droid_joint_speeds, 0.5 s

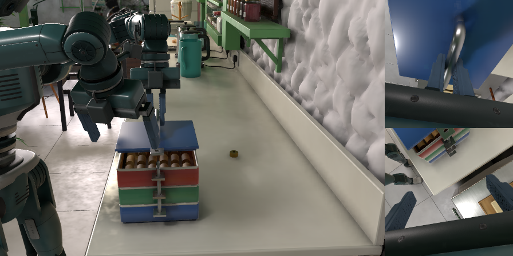R joints 117 44 -111 60 -48 91 107, 558 -293 262, 2 43 -90, 100 -2 1, 109. L joints 108 0 -96 58 -69 83 -11, 536 -75 222, 7 -19 -98, 93 36 0, 13. Torso joints 506. Base. Camera 877 -932 534, -27 90 -34, 96 28 0

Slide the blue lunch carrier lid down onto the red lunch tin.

[0.00, 0.00, 0.00, 0.00, 0.00, 0.00, 0.00, 0.01, -0.03, 0.00, -0.02, 0.01, -0.02, -0.04, 0.01, 1.00, 0.000, 0.000, 0.000, 0.000]
